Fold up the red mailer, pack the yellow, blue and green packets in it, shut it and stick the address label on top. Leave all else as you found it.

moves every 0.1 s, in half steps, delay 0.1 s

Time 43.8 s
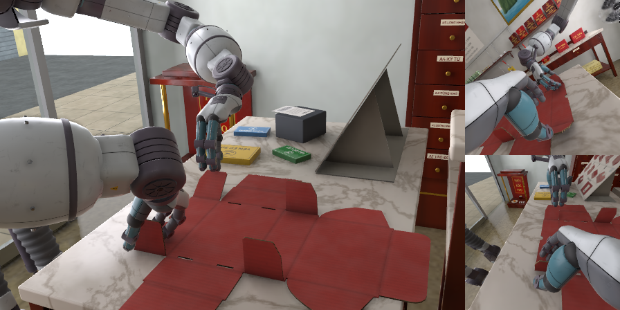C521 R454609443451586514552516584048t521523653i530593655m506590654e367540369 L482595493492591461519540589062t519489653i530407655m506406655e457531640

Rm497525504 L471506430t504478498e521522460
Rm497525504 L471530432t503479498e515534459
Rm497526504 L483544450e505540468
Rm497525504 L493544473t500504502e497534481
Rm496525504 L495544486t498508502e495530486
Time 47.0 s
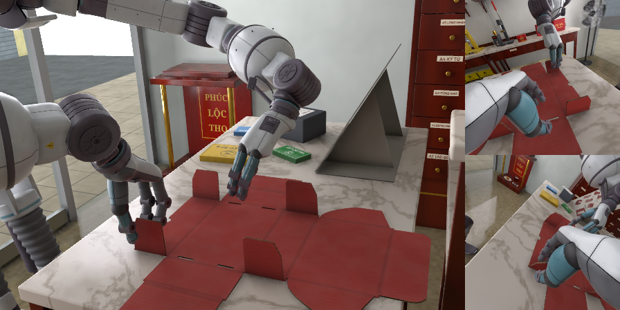C521 R453604442502600492548506587020t522536653i530577655m506577655e349535361 L502604481466593511536503593051t521478653i530407655m506406655e480529595

R494502500488492468500t500505500i500494500m500494500 L554516484528516518500e514492359
R492502500488492468500t500505500i500494500m500494500 L532510490520510510500
R489504501490492468500t500505500i500494500m500494500
R490502506490492468500t500505500i500494500m500494500 L499500502502502499500
R491502504490494470500t500506500
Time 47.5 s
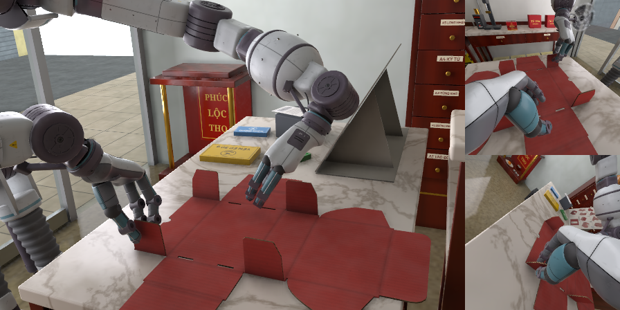C521 R452605441532593483543501590004t522543654i530568655m506568655e338534359 L511606479458586529545492589051t521478653i530407655m506406655e483528570

R496502501495496482500t500506499m500498499
Rt500507497i500494497m500497498
Rt502519493i499486494m500493496
Rt503530487i499478490m501489494
Rt504532486i499478490m501489494
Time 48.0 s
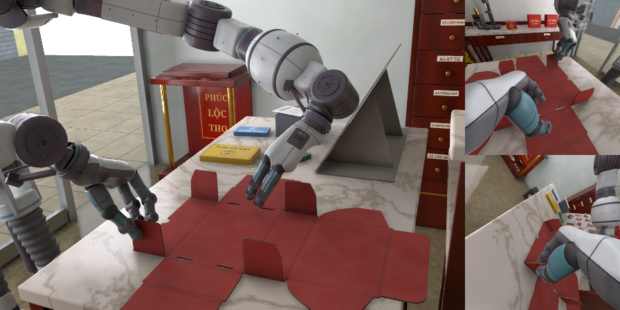C521 R452604441543588481541500591000t521546653i529564654m505565654e332535359 L511606479458586529545492589051t521478653i530407655m506406655e483528569

Rt504532486m501489494
L498502501
L495500503
L496500501
hold
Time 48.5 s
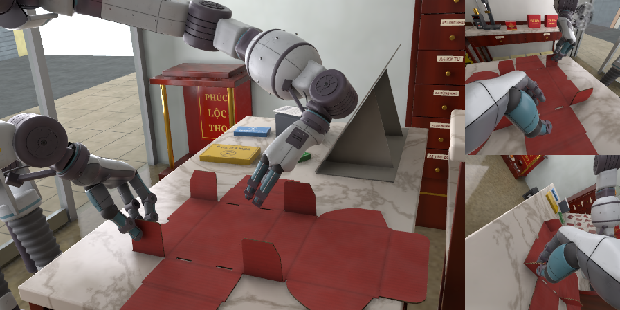C521 R452604441543589481541500591000t521547653i530564654m505564654e332535359 L510606479458586529545492589051t521478653i530407655m506406655e483528570

hold
hold
R481500509 L502502499
R462500519498500499500 L504504499
R452500522 L507504498
R452498522500500500500 L507504498
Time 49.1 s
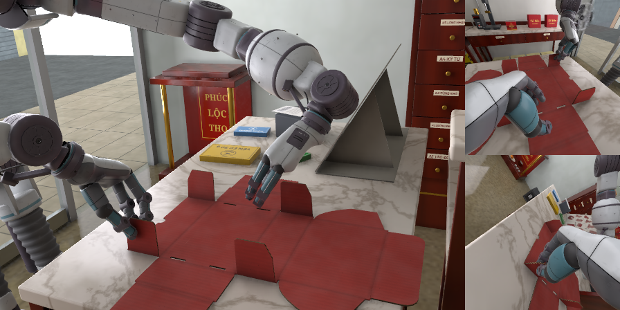C521 R448604443543588481541500591000t521547653i530564655m505564654e329535359 L511606479458586529545492589051t521478653i530407655m506406655e483528569

R455498521 L507504496
R455500521 L507506496
R455500521 L507506496500498500500
R459498520 L507504498
R475498514
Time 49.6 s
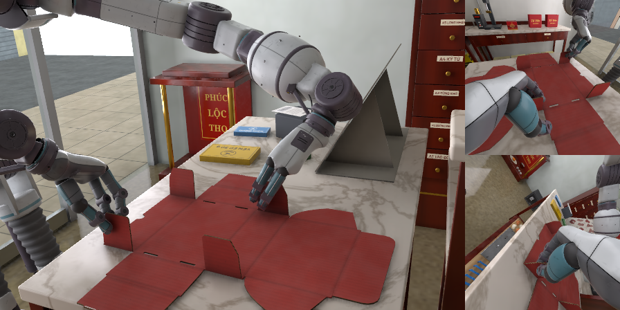C521 R435604449543588481541500591000t522547653i530564655m505564654e321534359 L513607478458586528545492589051t521478653i530407655m506406655e483529566

R491500504
hold
hold
hold
hold
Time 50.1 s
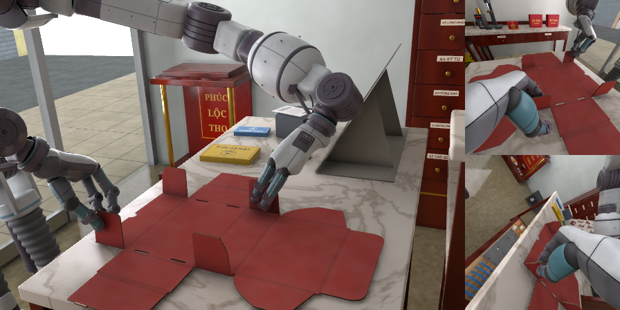C521 R432604450543588481541500591000t522547653i530564655m505564654e319534359 L513608478458586528544492589051t521478653i530407655m506406655e483529566

hold
R501500498
L502500499
hold
L500500500
hold
L500506494500502500500
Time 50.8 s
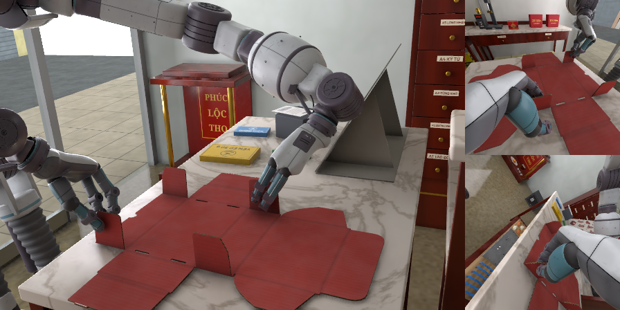C521 R432604450543588481541500591000t522547653i530564655m505564654e319534359 L514607478458586528544492589051t521478653i530407655m506406655e483529566

L501518482500504500500
L502526471500506500500
L502528469500506500500
R504492495501500504500i499477489 L502522476
R509480490505502512500 L501520490
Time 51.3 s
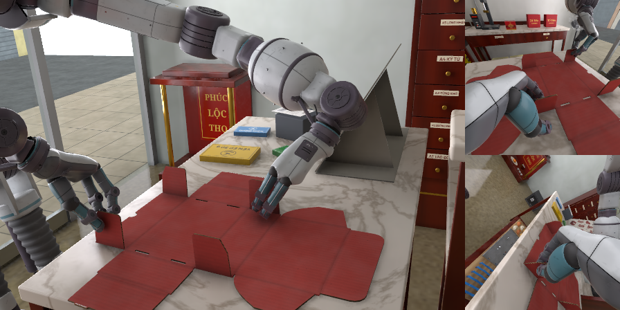C521 R432604450543588481541500591000t522547653i530564655m505564654e319534359 L514611473458586529548493588048t521478653i530407655m507411653e482531556

R515468483508506517500 Lm498490504
R516466479509506519500 L502516501502500499500m498488505
R517466482509504519500 Lm497487505
R521466485509502519500e531476492 Lm497485506
R522466487509502519500e535480493 L502516501m496483506
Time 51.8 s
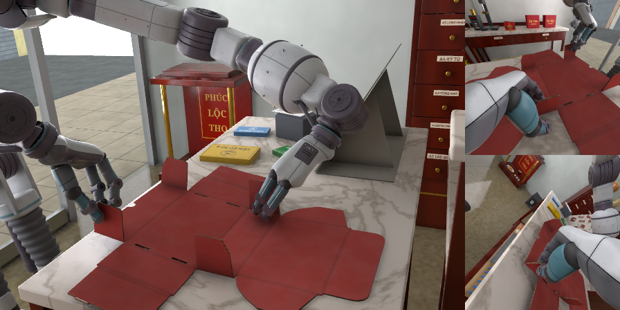C521 R434597447529595486544500590000t521547653i528564654m505564654e324529357 L514611472459586529548494587047t521478653i530407655m507414651e481532554

R524466488509502519500 Lm496482506
R529464485513500522500 Lm496481506
R539452478515500529500 Lm495479506
R547448473516500533500 Lm495478506
R552446475518500534500 Lm495477506
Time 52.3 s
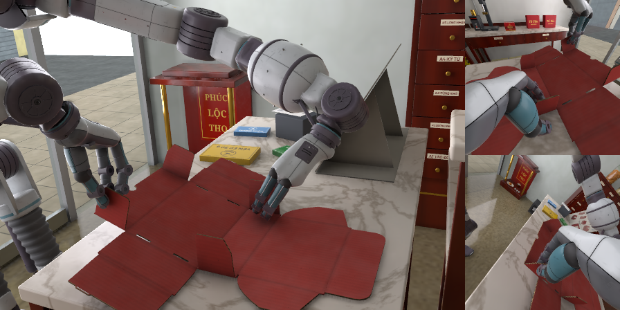C521 R440587443508600496544500590000t521547653i528563654m505564654e335525356 L514611472459587529548494587047t521478653i530407655m506413652e481531554

R555452474517502536500 Lm496476506
R558456470517502536500 Lm495475506
R560462469515500535500 Lm496474506
R560468469516500533500e582496518 Lm495473505
R560474469516502533500 Lm495472505
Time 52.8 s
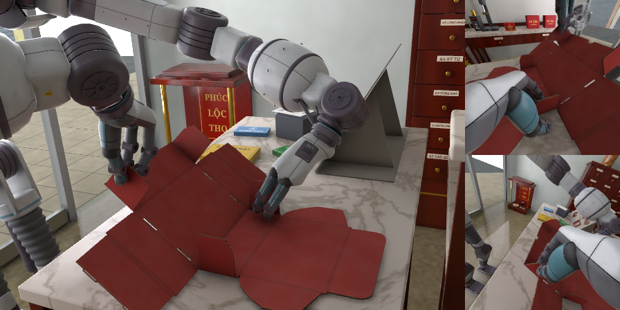C521 R452574438476596512544500590000t521547653i528563654m505564654e355525359 L514611472459587529548494587048t521478653i530407655m506412653e481531555

R558480468516502533500 Lm495471505
R553490473516500533500 Lm495471505
R546496477514500531500 Lm496470505
R541504478512500530500 Lm496469505
R544510477512502530500
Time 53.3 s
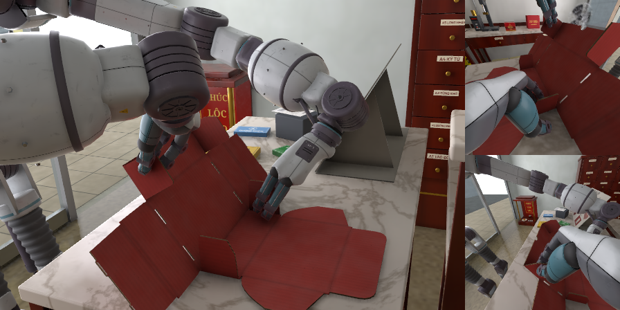C521 R464568432449582526544499590000t521547653i528563654m505565654e375527367 L515611472459587528548494587049t521478653i530407655m506410653e481531555

R549516474513502528500e572506540 Lm496469504
R556520470510500525500
R561522467505500518500 Lm496469504
R558528470502500509500
R552530471
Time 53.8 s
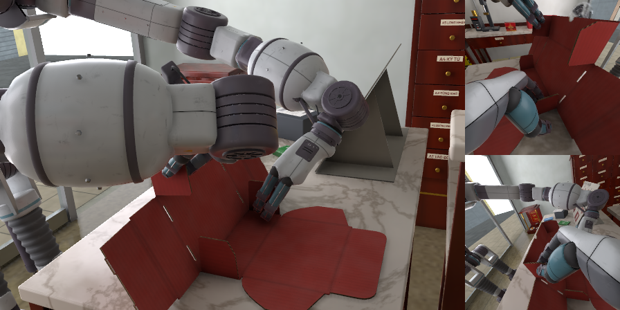C521 R476568426432565535545499589000t522547653i529563654m505565654e394528379 L515610472459587528548494588051t521477653i530407655m506406654e481531555

R550532470495498496500 Lm496473504
R547540473493498494500 Lm496474504
R542548476492500490500 Lm496475504
R532556480489500487500e522498518
R521558485489500487500e507502506 Lm496476504
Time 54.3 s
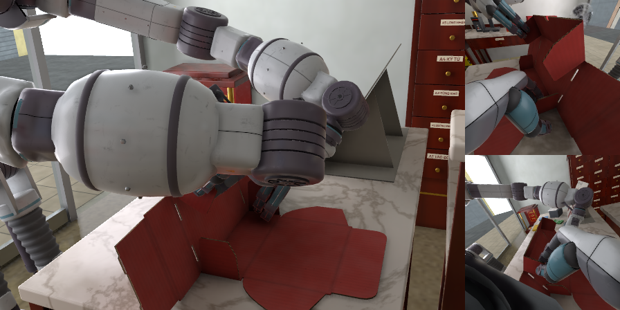C521 R489575420434567534545499589000t523547653i529563654m505564654e407528390 L515610472459587528548495588052t521478653i530407655m506405654e481531555

R510556492491500489500
R503554497494500492500 Lm496477504
R501542498495500495500t501532486i500479490 Lm496478504
hold
Lm496479504
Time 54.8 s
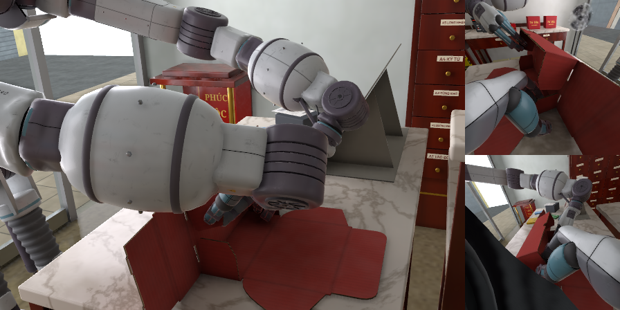C521 R491586419439573531545499590000t523547653i529563654m505564654e408530392 L515610472459587527548495588052t521478653i530407655m506404654e481531555

hold
Lm497480504
L509512490505498497500t500504500i500496500m497476504
L533488478501494488500t500507500i500492500m497471503
L552458471496490478500t500510500i500489500m496469500e514458508
L553432473491492473500t500511500i500489500m498483496e520442532
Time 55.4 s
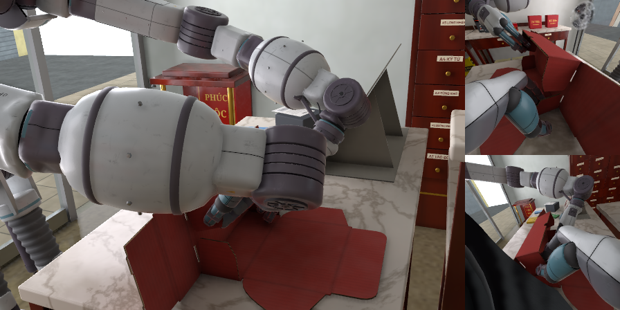C521 R491587418439573530544500590000t523547653i530563654m505564654e408530391 L519608469463589525545493589070t521482653i530402655m503381658e483527555

Rt499532486 L547414482488496468500t500512500i500489500m502504498e519438551
L534416489486498467500t500512500i500489500m503511498e517446561
L521408485484502467500t500512500i500489500m503508499e515446560
L504404476485506471500t500511500i500489500m501499499e509446550
L488404468488510476500t500511500i500489500m501493500e507448535
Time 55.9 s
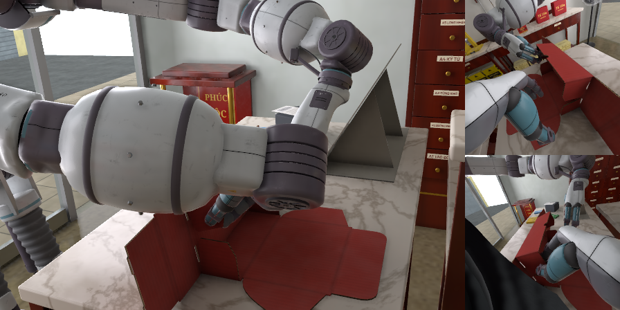C521 R491586418440574530545500590000t523546653i530563654m505564654e408530391 L530586464489598515541491591094t521498653i530386655m505382654e487514567

L480406466489512478500t500511499m500490500e506452522
L470410465489514478500t500508498i500494499m500491500e504456522
L459410468487514478500i500495499e503456528
L440432477485518477500m500498500e500470539
R498516499 L418460490484522477500e498486553
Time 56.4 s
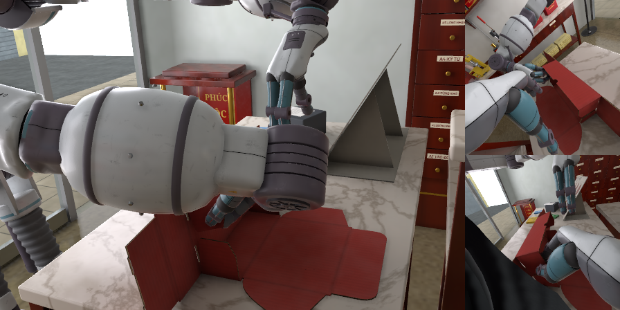C521 R492586418440574530545500590000t523547653i530563654m505564654e408530391 L524560454513599504549490587119t521514652i530372654m506370654e488500575

L402488500481522478500e495502565
Rt498532486m502489494 L395506506481524480500e490512566
L400522510482524483500e490520558
L411540509483520485500e489528547
L434564505489514489500e492538531
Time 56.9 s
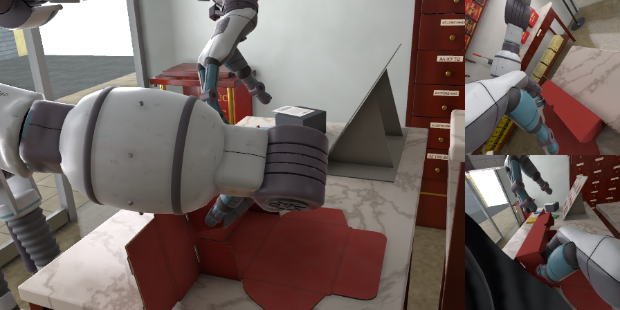C521 R492586418440574530545500590000t523547653i530563654m506564654e408530392 L499555453534593483564491576119t521514651i530370653m506370654e486499591

L468574502493508494500e494538513
L489568501
L500536500499502502500
hold
hold
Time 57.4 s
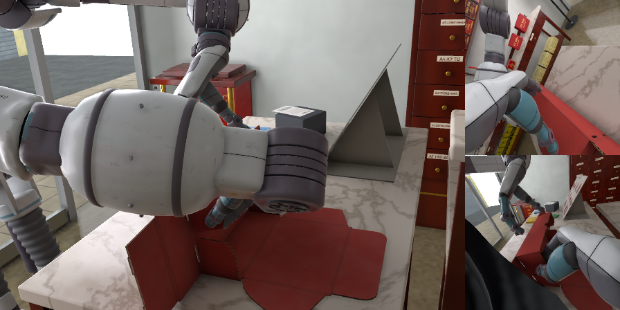C521 R492587418439574530545500590000t523547653i530563654m507564654e408530391 L490569453537589475569491572119t521514651i530370653m506370654e485507595

L498504499
hold
hold
L503506497
Rt497532486
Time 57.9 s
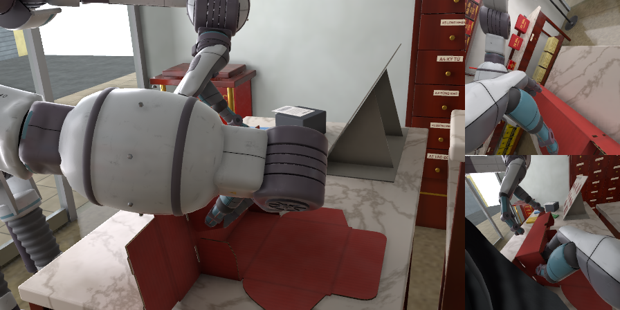C521 R492587418440574530545500590000t523547653i530563654m507564654e408530391 L490569453537590475569491572119t521514651i530370653m506370654e485507595

hold
hold
L502512499
L504522499502498499500
L504526501500498500500
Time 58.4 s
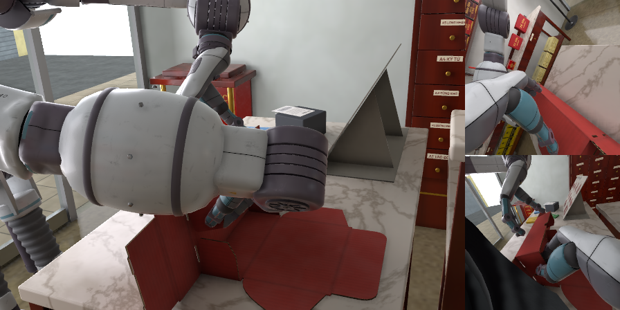C521 R491587418440574530545500589000t523547653i530563654m507564654e408530391 L490571453537590476569491572119t521514651i530370653m506370654e485508594

L502522501495500503500
L502514501
hold
Lt502500501
hold
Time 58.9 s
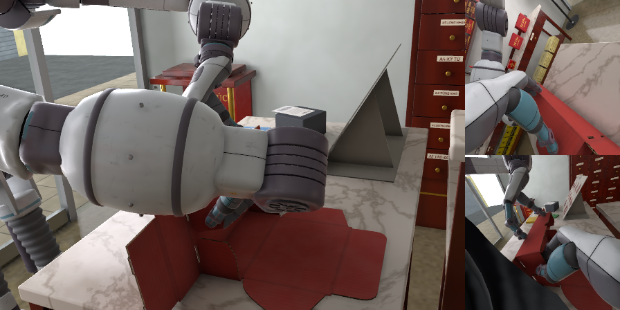C521 R492587418440574530545500589000t523547653i530563654m507564654e408530391 L491574453537589474568493573119t520514651i530370653m506370654e484511595

Rt497524490i499484493m500492496
Rt499508497i500495498m500497499
Rt500499500i500501500m500501500
Lt502499500
hold
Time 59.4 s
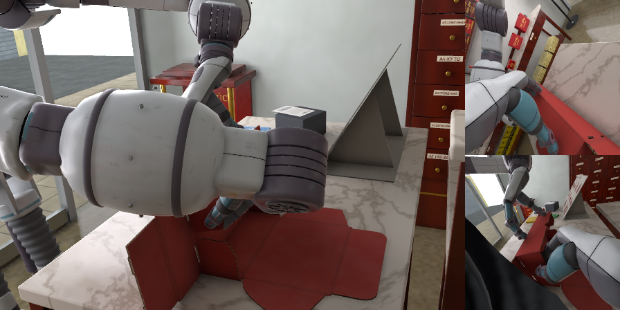C521 R492587418440574530545500589000t524545653i530565655m507566655e408531391 L491574453537589474568492573119t521514652i530370653m506370654e484511595

Rt499500500i500501500m500501500
Rt499498500i500503500m500503500 Lt502499500
Rt499493500i500509500m500510500 Lt502501499
Rt498489500i500514500m500512500 Lt501503499
Rt499489500i500514500m499513500 Lt501505498
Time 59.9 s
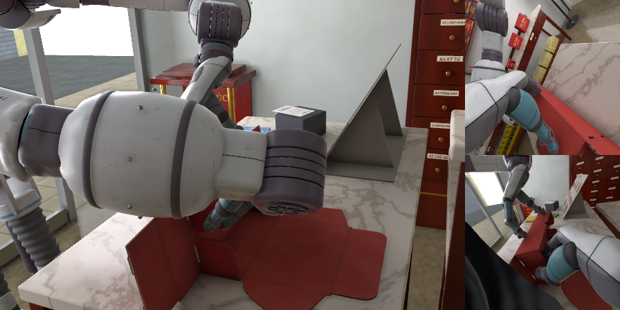C521 R491588418440574530545500589010t523540653i530570655m507572655e407531391 L491574453537589475568492573119t522514651i530370653m506370654e484510595

Rt499492500i500510500m499509500
Rt500497500
Rt500501500
Rt500501500 Lt501501500
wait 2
R508498508t500497500i500503500m500503500
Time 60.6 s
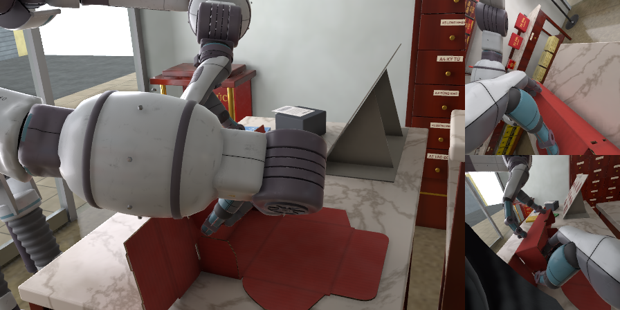C521 R491588418440574530545500589030t522532653i530583655m506583655e407531391 L491574453537589475568492573119t521519649i530370653m506370654e484510595

R516494519t500494500i500507500m500507500
R519492522t500493500i500507500m500507500
R520490518
R532470498 Lt502500500
R541448478499500496500
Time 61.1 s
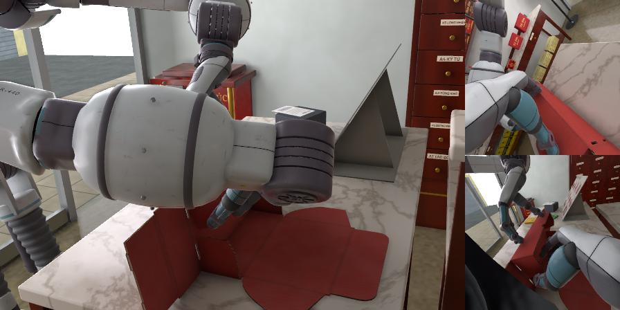C521 R495586422440574530545500589043t521526653i530590655m506590655e410530394 L491574453537589475568492573119t521519649i530370653m506370654e484510595

R530434458494500486500e514448495 Lt504500500
R510436442487500478500e470450450 L502504501t502500500
R494436432483502471500e441458426 L503504497499500504500
R486444432484504469500e427468420 L505506495497500503500
R475444439484506467500 L510504494497500503500t499498500
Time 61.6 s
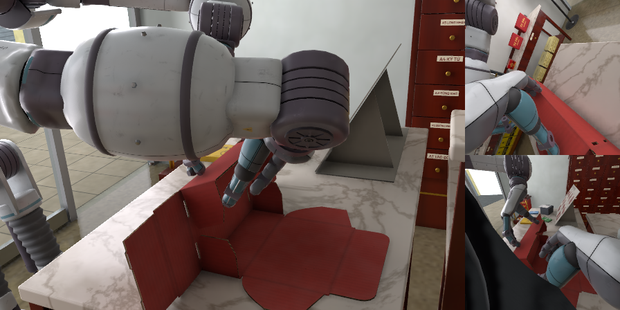C521 R501571410452584524545501589044t521525653i530590655m506591655e409519389 L491574453536590475568493573119t521521648i530370653m506370654e484510595

R461458454486508469500 L511506497497500503500t497497500
R439474479489512472500 L511504497497500503500t503497501
R419488499492516475500 L509504496497500503500
R402498509494518476500e341508430 L507504496497500503500
R395496513497520474500e332498439 L509502496495500503500t498496501
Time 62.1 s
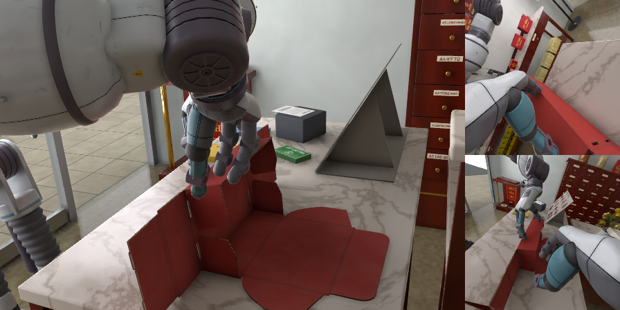C521 R489562400479597515553499585045t521525653i530590655m506591655e378516365 L493575452534590473568496573119t521521647i530370653m506370654e484512595

R390498516497522474500e328494453 L507502496t503495502
R389502517495522474500e329488466 Lt502494503
R401516514497520474500e342486479 L501504498t505493503
R417544506496518476500 Lt503492504
R445572497498516479500 Lt502491503
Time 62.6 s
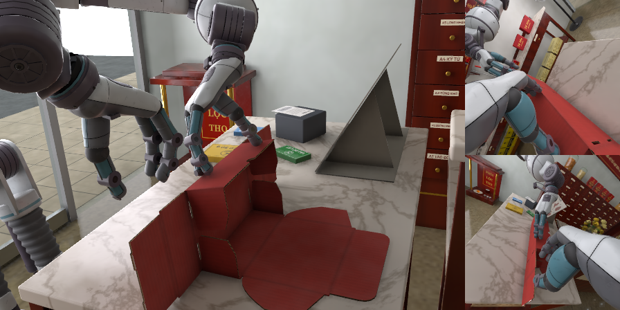C521 R462562403506599510567489573045t521525653i530590655m506591655e333513353 L495574452534590471568497573119t522520649i530370653m506370654e484513595

R476592489501512482500 Lt502491503
R494604484500510485500 Lt506492503
R498606483499510487500 Lt505493502
R499578487499508489500 Lt502493502
R499536496e496504501
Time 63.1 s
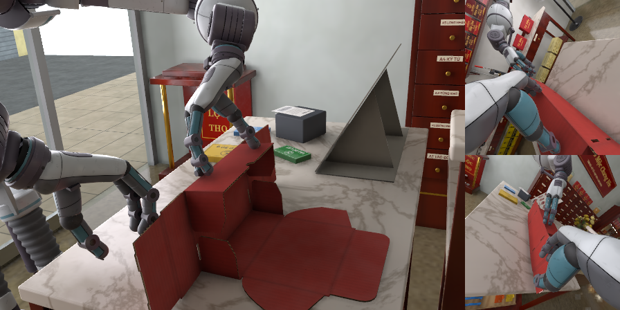C521 R455586400523597507573478565045t522525653i530590655m506591655e317517354 L495575452534590471568497573119t525514651i530370653m506370654e484513595

R500506500 Lt500495501
Lt501495501
hold
Lt501496501
hold
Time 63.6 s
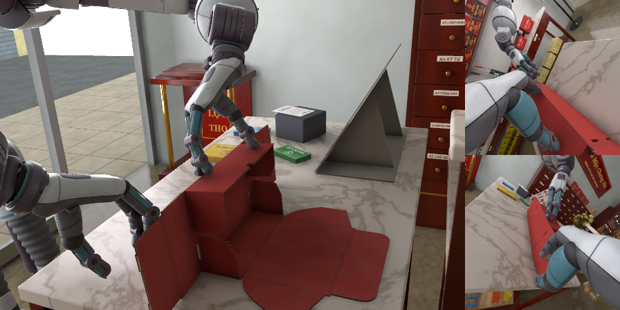C521 R455591399526596506573477564045t522525653i530590655m506591655e316518354 L495575452534590471568497573119t524511652i530370653m506370654e484513595

hold
R502500499
Lt502495501
Lt502496500
R500502500 Lt502498500
hold
Lt504498501
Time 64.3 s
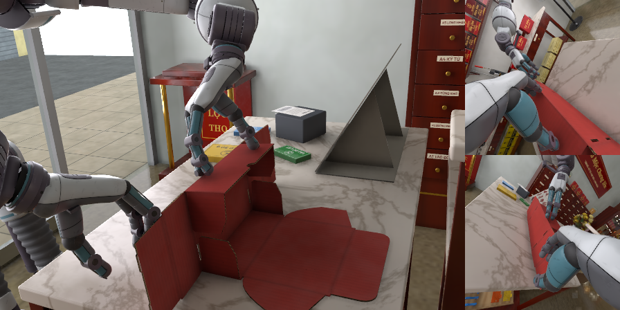C521 R455591399526596506573477564045t522525653i530590655m506591655e316518354 L495575452534590471568497573119t524510652i530370653m506370654e484513595

Lt502497501
hold
L499504502499504502500
L497504503499508502500
L498504501498508501500
hold
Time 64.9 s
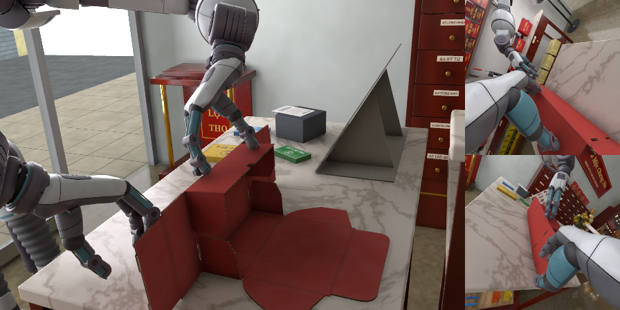C521 R455591399526596506573477564045t522525653i530590655m506591655e316518354 L494575452533590470571497570119t524511652i530370653m506370654e484513595

L498510499505500497500
L499518498510500492500
L506522491511500491500t502498500e507484473
L515530490513500491500
L515532492512500493500t497504500m503498501
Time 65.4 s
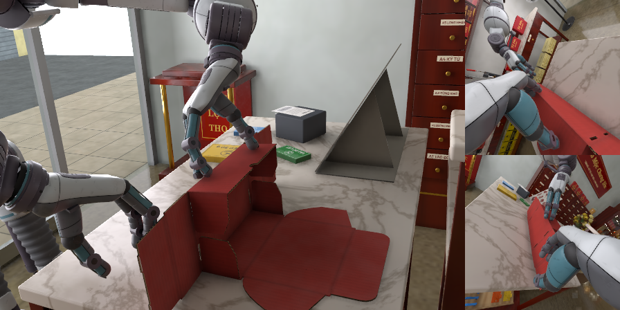C521 R455591400526596506573477564045t522525653i530590655m506591655e316518354 L495575451537589474571491569117t526508652i530370653m503371653e485511592

Lt496506500m504497502
hold
L502528499m508495503
hold
R507498496 Lm509494502
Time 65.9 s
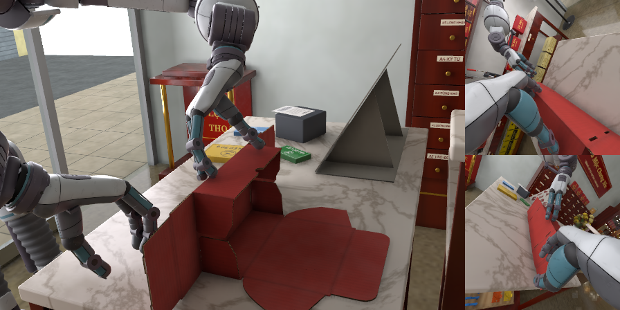C521 R455591400526596506573477564045t522525653i530590655m506591655e317518354 L496575451537589473571491569119t522514652i530370653m501373654e485511592

R516496494500502500500 L501530496516500494500m508494502
R522494494500504500500 L503532497517500492500m509493501
R525494492500504500500
R530498490502504501500 Lm510492501
R539500480506500500500 Lm511492501
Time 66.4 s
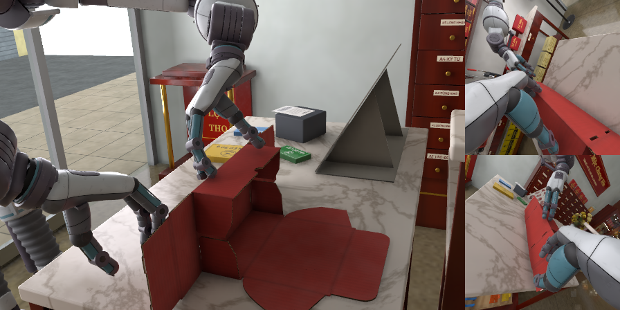C521 R459590399526597505575477562044t522525653i530590655m506590655e319519354 L496575451538588473571491570119t522514652i530370653m502372654e485511592

R546500469508496500500 L501534496
R549502466508494500500 Lm512492501
R554504471510494501500 Lm512492501
R559504481510494501500e558524508 Lm512491501
R565504489510492501500 Lm511491500
